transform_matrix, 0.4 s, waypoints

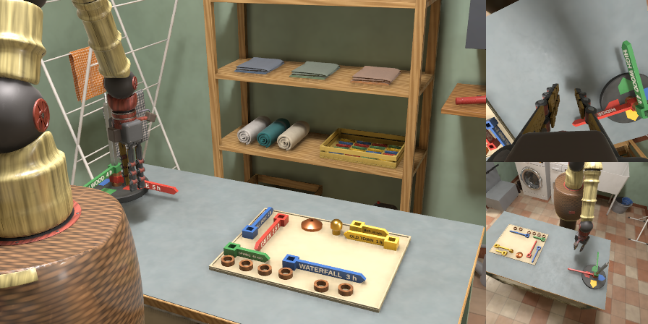R 602 34 953, 0 1 -100, 59 81 0, 35. Base. Camera -784 -541 1619, 90 17 -39, 17 -99 -4
matrix: -0.805 0.593 -0.002 0.602 0.593 0.805 0.006 0.034 0.005 0.004 -1.000 0.953; gripper: 0.035
base: 0.000 0.000 0.000

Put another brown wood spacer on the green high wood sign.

matrix: -0.584 0.812 -0.006 0.534 0.812 0.584 -0.003 -0.098 0.001 -0.007 -1.000 0.950; gripper: 0.038
